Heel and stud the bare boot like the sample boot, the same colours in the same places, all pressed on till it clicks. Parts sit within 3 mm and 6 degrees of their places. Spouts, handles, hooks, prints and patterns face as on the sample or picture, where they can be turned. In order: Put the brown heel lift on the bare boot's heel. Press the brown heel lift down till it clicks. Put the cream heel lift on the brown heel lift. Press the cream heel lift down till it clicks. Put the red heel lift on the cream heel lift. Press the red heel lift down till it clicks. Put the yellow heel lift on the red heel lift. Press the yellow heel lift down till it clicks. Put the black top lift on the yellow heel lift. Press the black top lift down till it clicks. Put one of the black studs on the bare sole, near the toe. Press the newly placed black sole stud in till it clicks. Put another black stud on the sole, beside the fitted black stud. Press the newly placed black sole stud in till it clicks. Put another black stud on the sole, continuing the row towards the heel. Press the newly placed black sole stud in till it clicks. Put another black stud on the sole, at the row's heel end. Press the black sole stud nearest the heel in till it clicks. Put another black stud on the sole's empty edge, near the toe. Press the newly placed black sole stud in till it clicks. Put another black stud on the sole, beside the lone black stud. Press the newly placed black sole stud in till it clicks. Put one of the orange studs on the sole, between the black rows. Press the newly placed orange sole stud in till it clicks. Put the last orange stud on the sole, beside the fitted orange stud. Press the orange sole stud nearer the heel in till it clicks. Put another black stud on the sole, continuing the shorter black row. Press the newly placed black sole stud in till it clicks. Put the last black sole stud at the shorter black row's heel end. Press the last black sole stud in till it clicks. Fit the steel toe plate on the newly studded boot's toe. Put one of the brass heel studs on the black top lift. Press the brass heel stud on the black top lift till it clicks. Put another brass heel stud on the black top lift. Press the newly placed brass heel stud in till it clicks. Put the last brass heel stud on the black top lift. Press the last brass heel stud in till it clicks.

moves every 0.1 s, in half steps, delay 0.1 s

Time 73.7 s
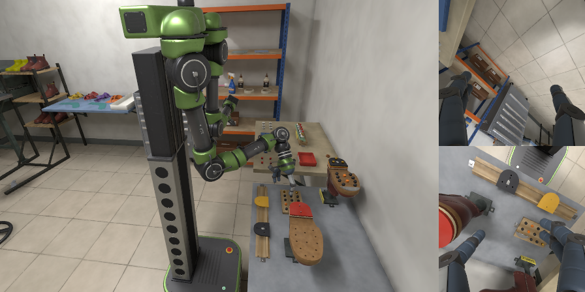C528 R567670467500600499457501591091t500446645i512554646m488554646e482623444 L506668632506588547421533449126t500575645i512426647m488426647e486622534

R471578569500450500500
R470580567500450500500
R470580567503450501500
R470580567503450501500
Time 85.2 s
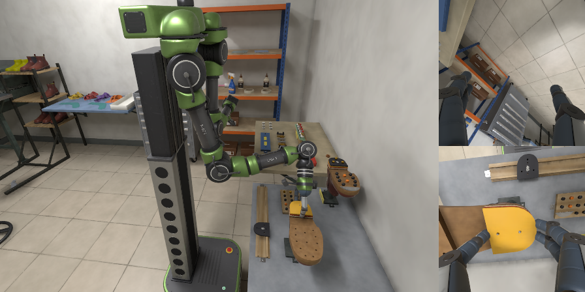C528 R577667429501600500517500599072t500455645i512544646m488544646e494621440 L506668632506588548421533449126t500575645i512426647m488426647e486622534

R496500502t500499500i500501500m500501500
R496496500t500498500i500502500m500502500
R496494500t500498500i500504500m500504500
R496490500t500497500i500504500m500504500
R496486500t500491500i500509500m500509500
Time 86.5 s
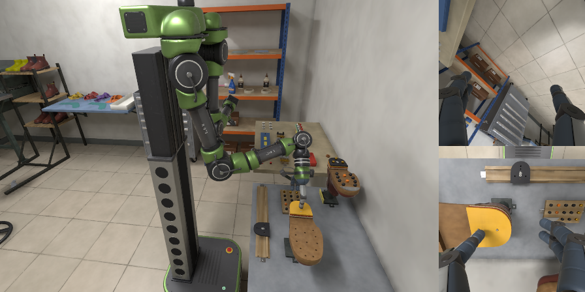C528 R576662442500600500504500600091t500445646i512553646m488553646e494621443 L506668632506588547421533449126t500575645i512426647m488426647e486622534

R498510505
R497514499
R499522498
R497528499
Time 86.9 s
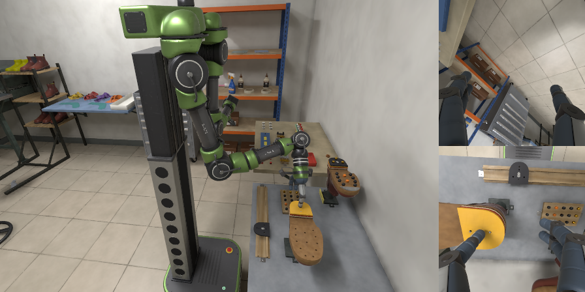C528 R576664443500600500503500600091t500445646i512554647m488553646e493621443 L506668632506588548421533449126t500575645i512426647m488426647e486622534

R497530499
R497536499
R496534497
hold
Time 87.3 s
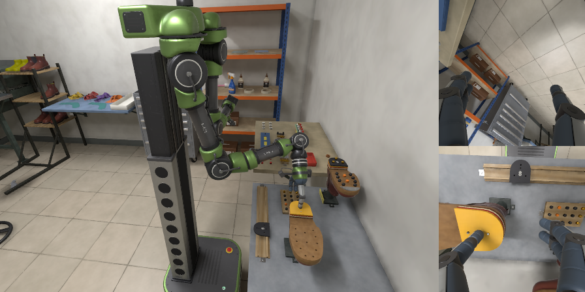C528 R577666443501600496503504600093t500443645i512554647m488553646e494621443 L505669633507588547421533449126t500575645i512426647m488426647e486622534

Rt500504501
Rt500505502
R497528493
Rt500505502
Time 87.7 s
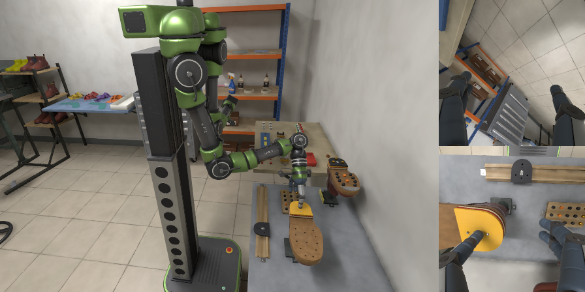C528 R577666443501600494503506600093t500443644i512554647m488553646e494621444 L505669632507588547421533449126t500575645i512426647m488426647e486622534

R497516495t500505502
R497496495
R497480495t500506503
R497472495
R493468503509496500500
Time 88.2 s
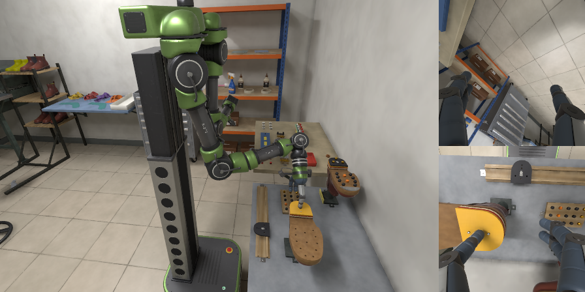C528 R577665443500600497503503600089t500447646i512554647m488553646e494621443 L506668632506588548421533449126t500575645i512426647m488426647e486623534

R486468518504492500500t500499499
R475476536502482499500t500497498
R464484555502470499500
R456498565502458499500
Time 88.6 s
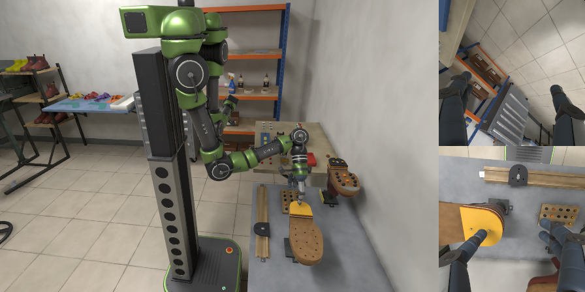C528 R574660446500600499497501600089t500447646i512554647m488553646e491622444 L506668632506588548421533449126t500575645i512426647m488426647e486622534

R450510568500452500500t500499500
R447530561500452500500
R444548546500452500500
R447564529502452499500
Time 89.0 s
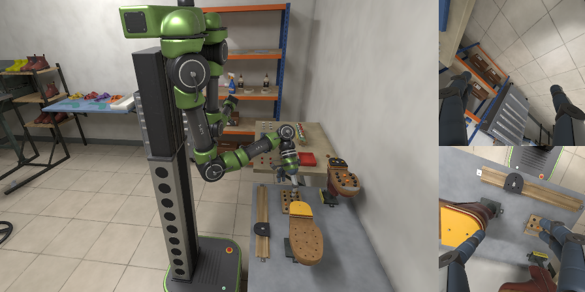C528 R567662457500600499471501596091t500446646i512554647m488553646e481623442 L506668632506588547421533449126t500575645i512426647m488426647e486622534

R451574514502450499500
R455580504502450499500
R458582496500450500500
R460584490500452500500
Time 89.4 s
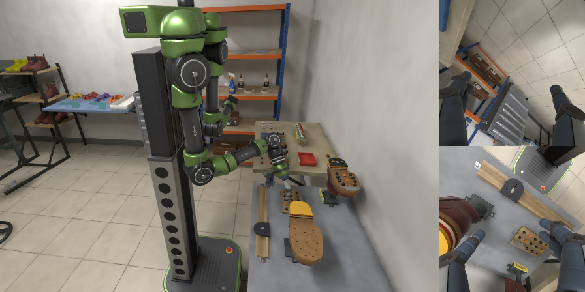C528 R560673460500600500448500585091t500446646i512554647m488553646e473623439 L506668632506588547421533449126t500575645i512426647m488426647e486622534

R463584487500452500500
R464584484502452499500
R464584484502452499500
R464584484502452499500
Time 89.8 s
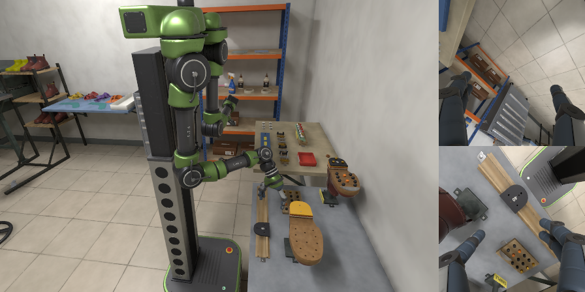C528 R553689458500600500424500565091t500446646i512554647m488553646e461623433 L506668632506588547421533449126t500575645i512426647m488426647e486622534

R465586486500450500500
R465584486500450500500
R467584487502450499500
R470580488501454497500
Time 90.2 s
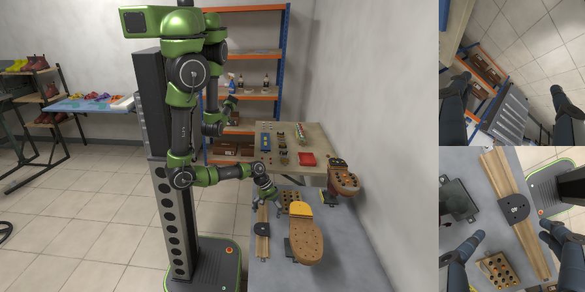C528 R547703456499600499409500541091t500446646i512554647m488553646e455622432 L506668632506588548421533449126t500575645i512426647m488426647e486622534

R477574489501460497500
R483562492499468498500
R489548496500478500500
R495530498
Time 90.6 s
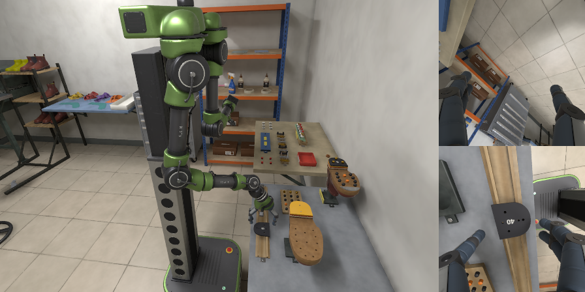C528 R544715454500600499402500519091t500446646i512554647m488553646e454621432 L506668632506588548421533449126t500575645i512426647m488426647e486622534

R499516498
R500506500
hold
hold
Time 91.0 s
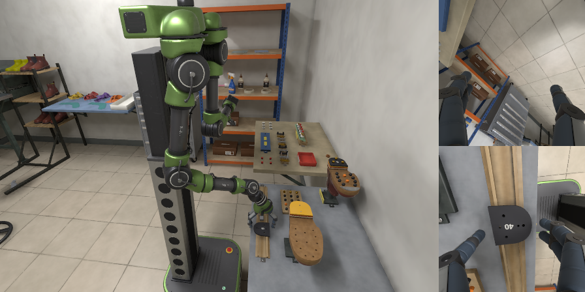C528 R544718454500600500401500516091t500446646i512554647m488553646e454621432 L506668632506588548421533449126t500575645i512426647m488426647e486622534

hold
R498512501
R498524501
R498532501
R498528501t500504500i500497500m500495501
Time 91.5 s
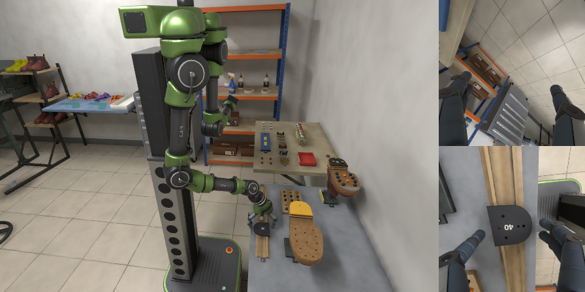C528 R544720454500600500401500516091t500446646i512554647m488553646e456622433 L506668632506588548421533449126t500575645i512426647m488426647e486622534

R498520501t500512500i500489500m500487501
R497514499
Rt500512500i500489500m500488500
Rt500504500i500498500m500497500
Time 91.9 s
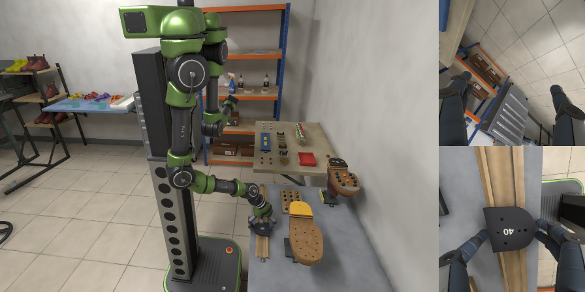C528 R544724454500600500401500516074t500454646i512546647m488545647e457622433 L506668632506588548421533449126t500575645i512426647m488426647e486622534

Rt500518498i500489499m500487499
Rt500530494i500479498m500478497
Rt500534492i500475496m500474495
Rt500535491i500472495m500471494
Rm500470494
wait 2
R499482498502504499500
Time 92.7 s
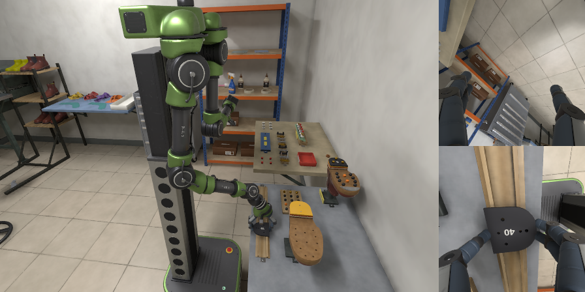C528 R543724454500600500401500516071t500457645i512545647m488544647e457622433 L506668632506588548421533449126t500575645i512426647m488426647e486622534

R499462498502512499500
R500434500500524500500
R498416501500536500500
R498404501500544500500
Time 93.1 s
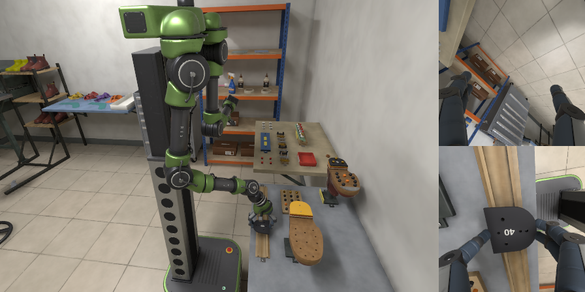C528 R544715454500600500404500527071t500457645i512545647m488544647e454621432 L506668632506588548421533449126t500575645i512426647m488426647e486622534

R497402499500548500500
R497400499500550500500
R500400500500550500500
R500400500500550500500
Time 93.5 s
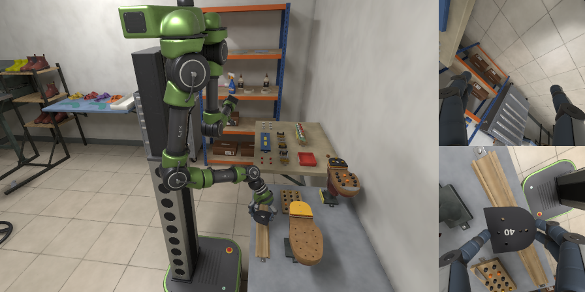C528 R543699454500600501415500553071t500457645i512545647m488544647e452621430 L506668632506588548421533449126t500575645i512426647m488426647e486622534

R500400500498550501500
R500400500498550501500
R503400496498548501500
R511402490500548500500
